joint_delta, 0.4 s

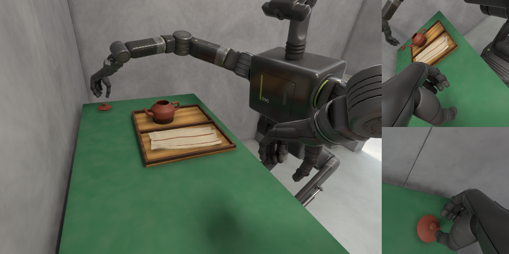R joints 123 55 -120 64 78 -58 50, 654 -524 73, 0 0 -100, 81 -59 0, 28, tips 15 25 124, 21 68 125, 4 68 126, -12 69 122, -28 71 109. L joints 103 67 -66 96 129 -99 -59, 425 295 174, 0 0 -100, 18 98 0, 40, tips 15 -19 125, 21 -74 125, 4 -74 125, -13 -74 122, -28 -77 109. Torso joints 160. Base. Camera 788 481 466, -46 -73 -51, -86 51 4

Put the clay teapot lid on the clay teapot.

R488501499503493511510501t500500500i500501500m500500500r500500500l500500500 L500500500500500500500499t500500500m500500500r500500500l500500500 B500500500
